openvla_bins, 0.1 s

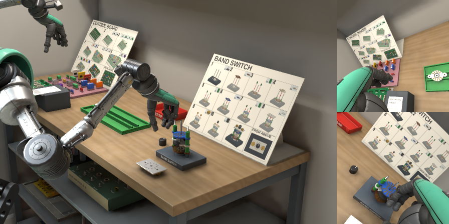R -23 40 1456, -2 94 35, 74 -22 63, 24, tips 15 28 124, 24 66 125, 6 67 125, -10 40 66, -21 39 60. L -426 -248 1823, -1 94 34, -39 31 -87, 96, tips 15 12 123, 21 -106 124, 4 -106 125, -13 -107 122, -28 -104 102. Base. Camera 1525, 1 -94 -34

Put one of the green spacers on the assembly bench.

142 122 133 128 124 127 57 128 130 127 127 127 127 128 126 126 128 128 127 128 128 127 128 128 128 128 128 128 255 128 128 128 128 128 128 128 128 128 128 128 128 128 128 128 128 128 128
